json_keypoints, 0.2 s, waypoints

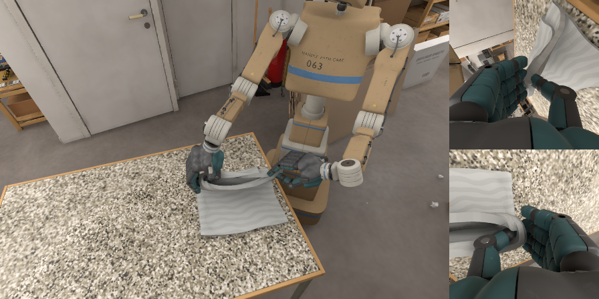R 737 -364 215, 20 -27 -94, 42 -85 33, 0, tips 0 -20 179, 43 4 182, 14 4 182, -14 4 182, -43 4 182. L 591 -84 224, -16 -86 -48, 36 40 -84, 2, tips 0 24 179, 43 -3 183, 14 -3 183, -14 -3 183, -43 -3 183. Camera 1259 -39 1049, -63 -25 -74, -35 94 -3
{"right": {"points": [713.7, -331.9, 328.4, 733.1, -355.7, 212.0, 741.5, -372.7, 218.5], "thumb": [0.0, -20.3, 179.0], "index": [42.7, 4.4, 182.1], "middle": [14.2, 4.4, 182.2], "ring": [-14.2, 4.4, 182.1], "little": [-42.7, 4.3, 182.1]}, "left": {"points": [609.9, 19.6, 282.1, 595.0, -79.5, 215.2, 587.2, -88.2, 233.2], "thumb": [0.0, 24.1, 179.2], "index": [42.7, -3.2, 183.1], "middle": [14.2, -3.2, 183.1], "ring": [-14.2, -3.2, 183.1], "little": [-42.7, -3.2, 183.1]}}

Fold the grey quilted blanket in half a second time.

{"right": {"points": [731.9, -324.7, 378.2, 751.8, -348.9, 261.9, 760.1, -365.9, 268.6], "thumb": [0.0, -15.1, 177.1], "index": [42.7, 4.3, 182.2], "middle": [14.2, 4.3, 182.2], "ring": [-14.2, 4.3, 182.2], "little": [-42.7, 4.3, 182.2]}, "left": {"points": [623.9, 26.1, 334.0, 614.4, -72.9, 266.1, 605.2, -81.1, 282.3], "thumb": [0.0, 21.5, 178.3], "index": [42.7, -1.1, 182.2], "middle": [14.2, -1.1, 182.2], "ring": [-14.2, 0.8, 181.8], "little": [-42.7, -1.1, 182.2]}}
